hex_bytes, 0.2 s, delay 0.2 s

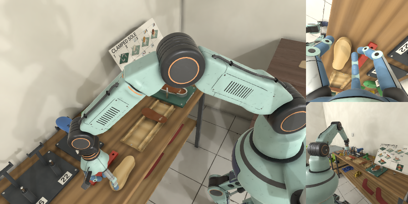R -239 738 402, 0 100 0, -82 0 57, 43, tips 0 -68 147, 8 5 147, -11 -1 146. Base. Camera 801, -5 68 73, 100 7 0

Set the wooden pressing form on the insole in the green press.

6D38257FE800800800B2D800800800800800800800800800800800800
